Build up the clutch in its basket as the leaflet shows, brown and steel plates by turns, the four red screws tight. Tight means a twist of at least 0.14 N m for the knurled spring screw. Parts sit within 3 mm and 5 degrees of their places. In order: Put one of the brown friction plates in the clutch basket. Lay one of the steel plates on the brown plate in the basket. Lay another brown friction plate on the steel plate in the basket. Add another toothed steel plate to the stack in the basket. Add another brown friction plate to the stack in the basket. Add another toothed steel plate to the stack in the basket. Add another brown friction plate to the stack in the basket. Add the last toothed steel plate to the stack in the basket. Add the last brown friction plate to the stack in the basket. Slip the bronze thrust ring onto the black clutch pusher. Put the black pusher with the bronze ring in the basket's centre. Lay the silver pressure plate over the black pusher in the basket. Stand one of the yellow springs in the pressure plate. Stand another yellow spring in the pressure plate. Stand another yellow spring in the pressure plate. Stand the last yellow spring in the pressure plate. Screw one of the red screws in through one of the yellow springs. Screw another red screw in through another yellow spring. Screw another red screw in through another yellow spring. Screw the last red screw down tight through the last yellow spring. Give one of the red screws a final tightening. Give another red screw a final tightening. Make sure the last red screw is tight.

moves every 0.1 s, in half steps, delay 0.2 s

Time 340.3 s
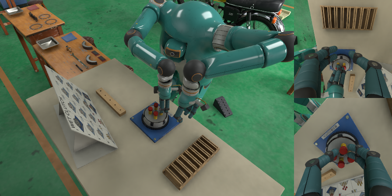C546 R521682412500600500523500403022t500480645i512519646m488519647e485631477 L540659379500600500424500434028t500523645i512478646m488478646e612587392

R499500498500380500500
R500502500502380499500
R500498500502380499500
R500498500500380500500
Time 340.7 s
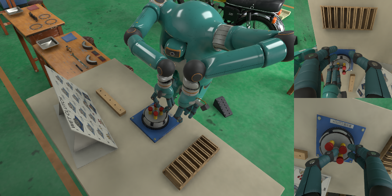C546 R520682412500600500590500456022t500480645i512519646m488519647e485630477 L540659379500600500424500434028t500523645i512478646m488478646e611586392

R500502500500378500500e499490498
R499506498500378500500
R499508498500380500500
R502508499500388500500
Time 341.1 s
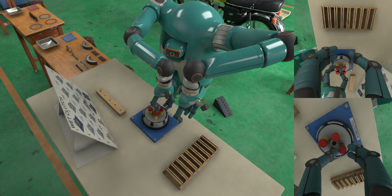C546 R520682412500600500590500543022t500480645i512519646m488519647e485629477 L540659379500600500424500434028t500523645i512478646m488478646e612586392

R502506499500428500500
hold
hold
hold
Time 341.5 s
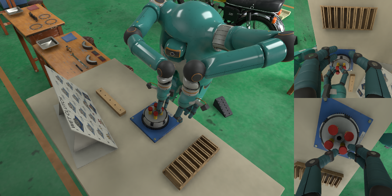C546 R521683411500600500538500593022t500480645i512519646m488519647e485629477 L540659379500600500424500434028t500523645i512478646m488478646e612586392

Rt500504500i500495500m500495500
hold
Rm500495500
Rt500499500i500495500m500495500
Ri500495500m500495500
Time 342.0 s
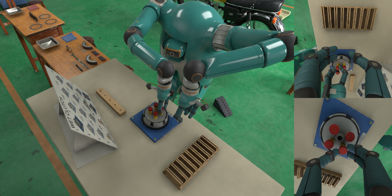C546 R520683411500600500536500593017t500482645i512516647m488516647e485629477 L540659379500600500424500434028t500523645i512478646m488478646e612586392

Ri500500499m500495500
Ri500501500m500495500
Rt500501500i500498500m500499500
Rt500508497i500492498m500494497
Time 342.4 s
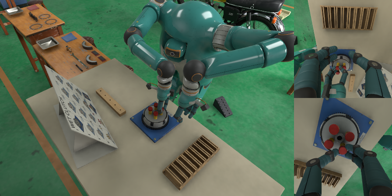C546 R521683411500600500536500593015t500481645i512514647m488511647e485629477 L540659379500600500424500434028t500523645i512478646m488478646e612586392

Rt500512495i500488496m500491495
R498500501500526500500t500510496i500490496m500492496
R498500501500572500500t500511496i500489496m500492497e500498500
R498498501500608500500t500513495i500488495m500491496
R498498501500620500500t500515494i500487495m500489496
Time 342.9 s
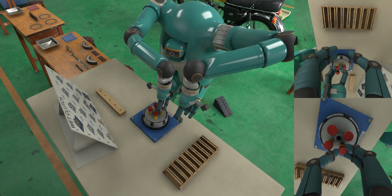C546 R521684411500600500549500587011t500483645i512512647m488509646e485629477 L540659379500600500424500434028t500523645i512478646m488478646e612586392

R500500503500622500500t500518493i500485494m500488495
R500498503500622500500t500519491i500484493m500487494e498502501
R501498504500620500500
R502498506500620500500t500519491
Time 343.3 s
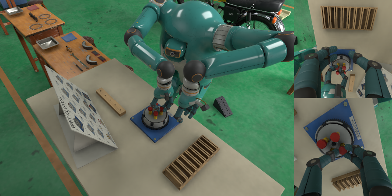C546 R520684411500600500598500518010t500483645i512512646m488508646e485630477 L540659379500600501424500434028t500523645i512478646m488478646e612586392

R502498506500620500500
R505498506500620500500e502504499
R506498505500622500500e502502499
R506498505502622499500e503504498
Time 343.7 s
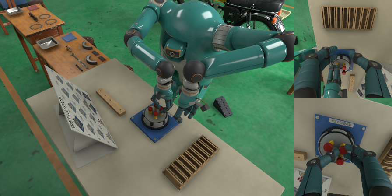C546 R520684411500600499576499436010t500483644i512512646m488508646e485631477 L540659379500600501424500434028t500523645i512478646m488478646e611586392

R508498504502620499500
R508498504500620500500
R510498503500620500500
R510498503500620500500
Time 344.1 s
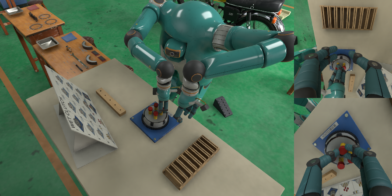C546 R520684411500600500498500400010t500483644i512512646m488508646e485632477 L540659379500600500424500434028t500523645i512478646m488478646e611586392

R510498500499620498500e504506499
R510498500499620498500e504504499
R509498498500620500500e506506498
R508498497500620500500
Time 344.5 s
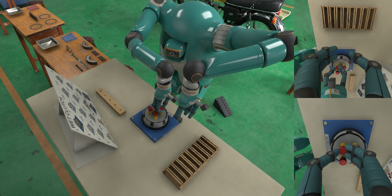C546 R520684412500600500421500439010t500484644i512512646m488509646e486635477 L540659379500600500424500434028t500523645i512478646m488478646e612586392

R508498497498620501500
R506496495497622500500t500518492i500483492
R505496496499594498500
R505498496499546498500
